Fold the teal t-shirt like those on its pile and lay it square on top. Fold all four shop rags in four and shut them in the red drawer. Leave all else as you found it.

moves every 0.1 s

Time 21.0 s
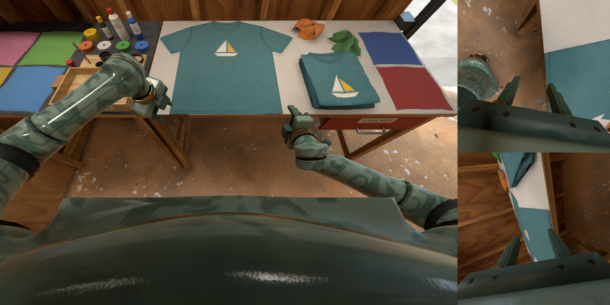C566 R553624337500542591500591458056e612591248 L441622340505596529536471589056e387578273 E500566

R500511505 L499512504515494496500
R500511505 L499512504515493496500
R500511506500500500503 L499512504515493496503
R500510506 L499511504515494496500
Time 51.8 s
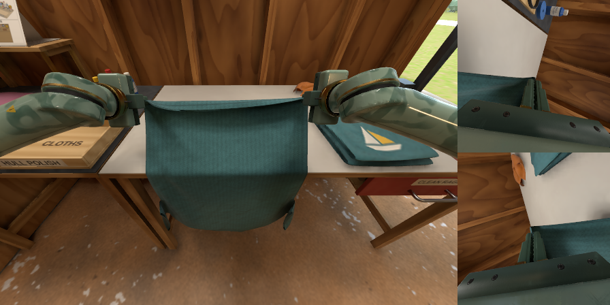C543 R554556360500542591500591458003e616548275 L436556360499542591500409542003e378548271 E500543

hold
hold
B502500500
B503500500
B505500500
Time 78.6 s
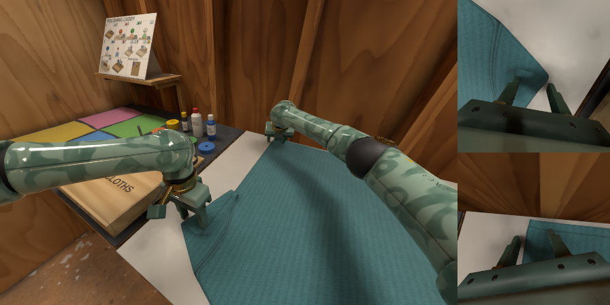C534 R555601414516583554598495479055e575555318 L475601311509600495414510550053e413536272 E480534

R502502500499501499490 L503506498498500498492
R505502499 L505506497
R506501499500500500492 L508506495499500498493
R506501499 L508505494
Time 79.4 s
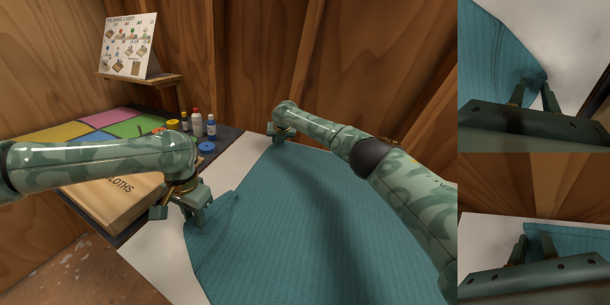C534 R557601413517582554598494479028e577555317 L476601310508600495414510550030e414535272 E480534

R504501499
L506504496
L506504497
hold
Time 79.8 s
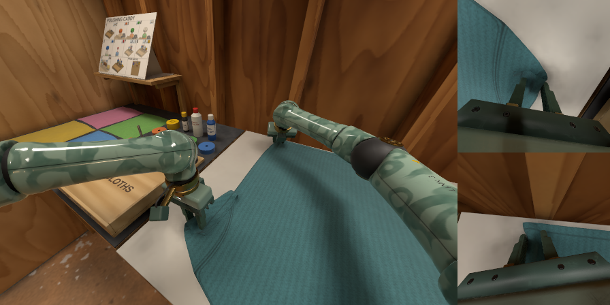C534 R558601413517582554598494479028e578555317 L477601310509599495414510550031e414535272 E480534

hold
R503501500499500500495 L506504497499500498494
R504501500499500500490 L507504496499500498490
R504500499 L506503496
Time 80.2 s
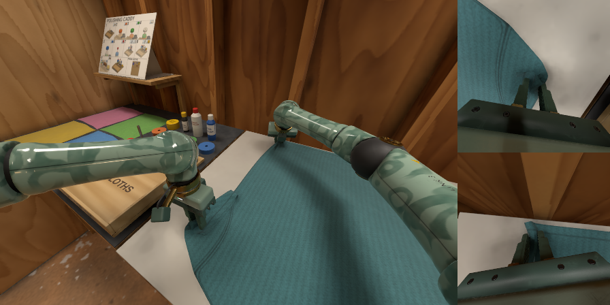C534 R559601413517583554598494479018e578555317 L478601309510599494414511550021e414535272 E480534

R504501499500500500494 L504503498499500499495
R504501499 L503503498
R504500499500501500496 L503503498500500500495
R504500499 L503503498
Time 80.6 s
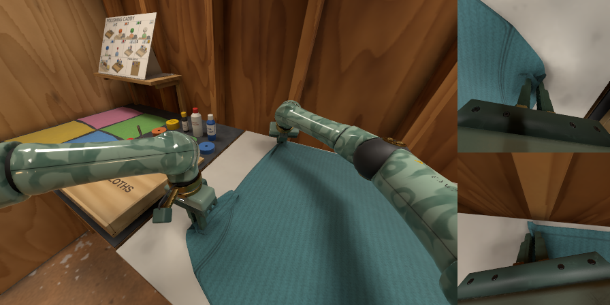C534 R560601412517583554597494478007e579555317 L479601309511599494414512550012e415535272 E480534

R504501500 L502503498
L502503498
hold
R501500500500500500495 L501503499500501500494
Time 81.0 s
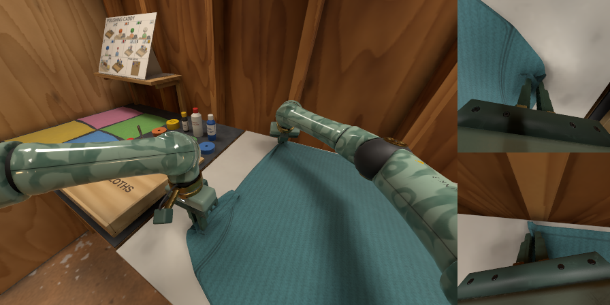C534 R561601412517583554597494478003e579555317 L480601308511599494414512550007e415535272 E480534

L501503499500501500494
hold
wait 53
R501496499500500501500 L502496498501500502500
R502492498500500502500 L503489497502500504500
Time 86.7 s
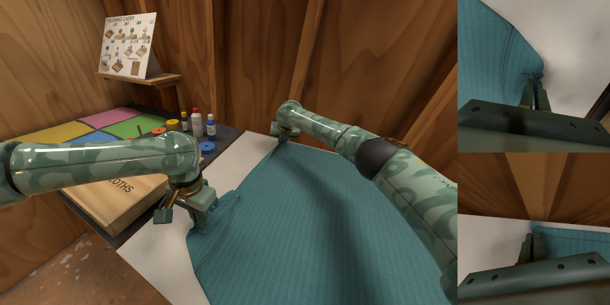C534 R561601412517583554597494478003e580555316 L480600308510599495414511550005e415535272 E480534

R503489497501500503500 L505484496502500505500
R503488497501500503500 L504482496503500505500
R502489498501499503500e508493498 L504482497503500505500
R501490498500499503500 L504483497503500505490
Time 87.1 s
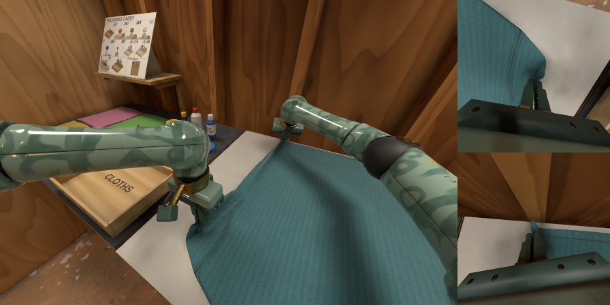C534 R562596411513583555598498479003e584553315 L482594307503600499414503550005e419527272 E480534

R502494498500500502500 L503489498
R501497499
hold
hold
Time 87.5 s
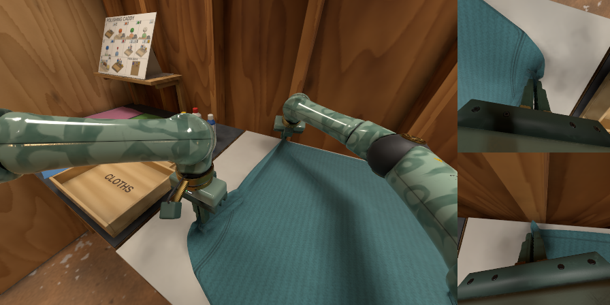C534 R562595411512583554598500479003e585552315 L483591306500600500414500550004e421525271 E480534

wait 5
R500500499
hold
R500500499
hold
hold
hold
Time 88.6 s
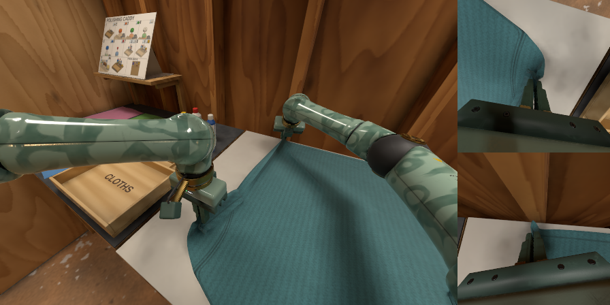C534 R562595411512583554598500479003e585552315 L483591306500600500414500550004e420525271 E480534

R502495498 L506491496
R505492497 L511483493
R507489496 L514478491
R507490497 L514479491
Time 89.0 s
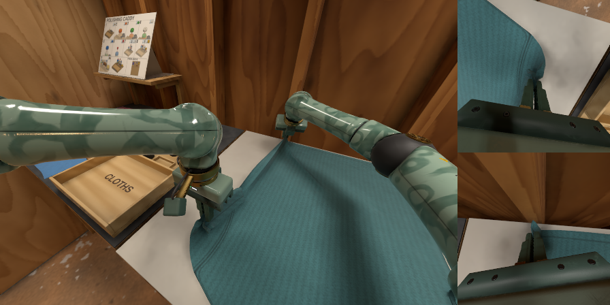C534 R563593410512583554598500479003e586551314 L486587305500600500414500550004e423521271 E480534

R506490497 L513479491
R507490497 L514480491
R508491495 L515483490
R510493494 L517487489
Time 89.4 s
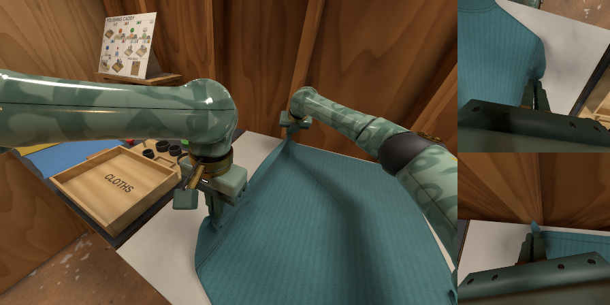C534 R566589409512583554598500479003e589550313 L492578301500600500414500550004e427515270 E480534

R510495494 L518489489
R511495494 L518489489
R510494493 L518489489
R511494493 L518489489
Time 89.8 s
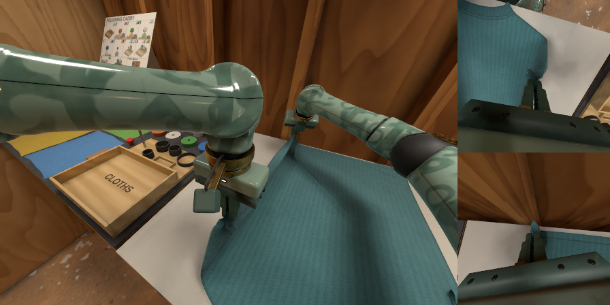C534 R570587407512583554598500479003e594549311 L499574297500600500414500550004e433511269 E480534

R510494493 L518489489
R510495494 L517490489
R506496496 L511493493
hold
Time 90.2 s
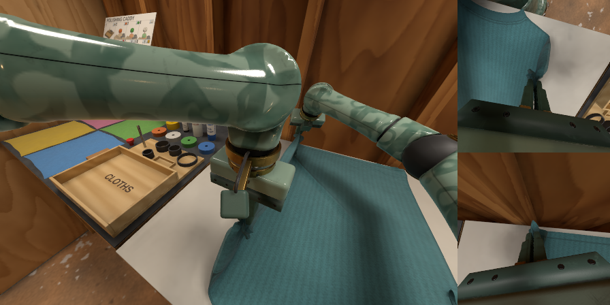C534 R574585404512583554598500479003e597549309 L506570293500600500414500551004e439508268 E480534

hold
hold
hold
hold
hold
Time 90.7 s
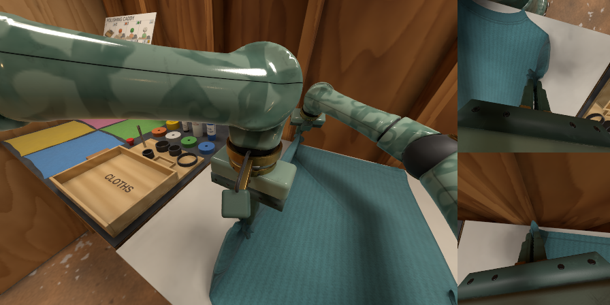C534 R574585404512583554598500479003e597549309 L506569293501600500414500550004e439508268 E480534

hold
hold
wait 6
R504501498501499500500 L509501494499500498500
R507502496501498500500 L518504488497500496500
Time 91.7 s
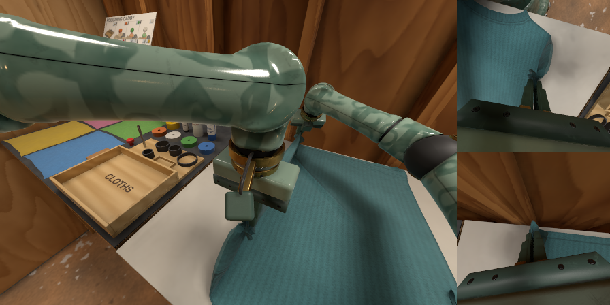C534 R575586404512583555598500479003e598549309 L509570291503600499414503550004e439508268 E480534

R509503495502497500500 L523505486497500495500
R509503494 L522505486497500495500
R509504494501498499500 L521504486497500495500
R509504495501497500500 L522504486497500495500
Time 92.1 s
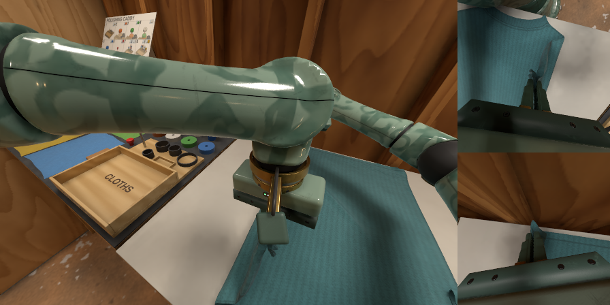C534 R578587402510582557598500482003e603550305 L517572287508600495414510550004e443511270 E480534

R510504495501497500500 L522504486497500494500
R508503495501498500500 L522505486497500494500
R507504496 L518510488497500495500
R505506496499501500500 L515515490497500496500
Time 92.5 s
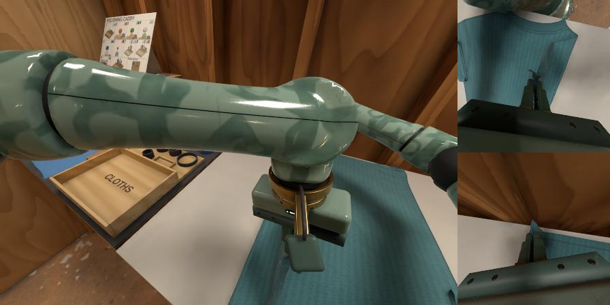C534 R582589400509581558599500485003e606551303 L526576281516598491415519549004e447514271 E480534

R505507497498502500500 L514518491498500496500
R505507497498502500500 L513518491498500496500
R505506496498502501500 L513518491498500497500
R506506496498502501500 L513518491498500497500
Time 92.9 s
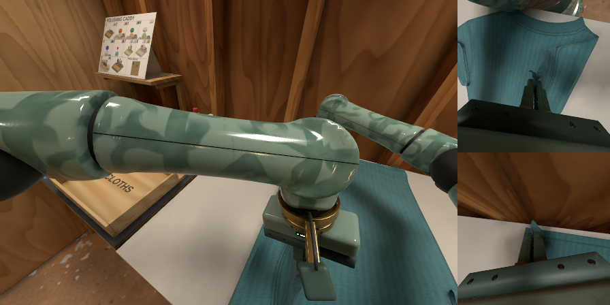C534 R584593399510583555598500482003e607552302 L532584278520597488416524549004e449520273 E480534

R505507497498502500500 L514517491498500496500
R505507497498502500500 L513517491498500496500
R504506497 L513518492498500496500
R505505497499501500500 L513517492498500497500
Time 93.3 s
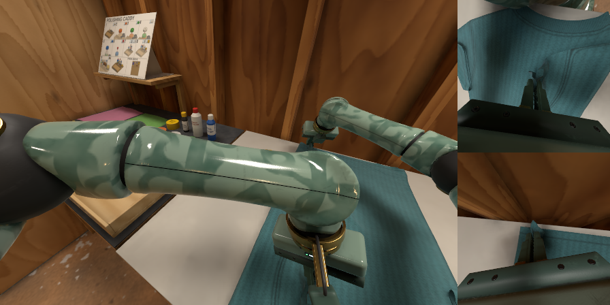C534 R586596398511584553598500480003e607552302 L537591275526595485417530548004e452526275 E480534

R503503497499501500500 L508510494499500498500
hold
hold
hold
hold
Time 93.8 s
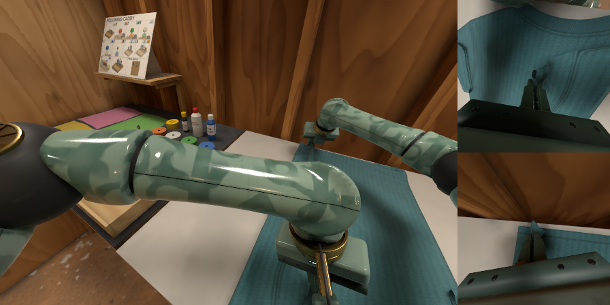C534 R587596397512585552598500479003e607552302 L539593274527595484418531548004e453528276 E480534

R500499500 E491507
E469527
E441551
E424566
